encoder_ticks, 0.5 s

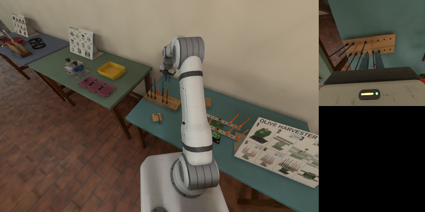R joints 0 46 76 -1 58 37, 707 -6 219, 0 -1 -100, -60 -80 1, 18. Torso joints 543. Base. Camera -1 141 808, 61 -7 -79, -12 -99 0
2053,2567,2916,2042,2708,2464,18,543,0,0,2048

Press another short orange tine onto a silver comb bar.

2053,2604,2934,2042,2651,2464,18,543,0,0,2048
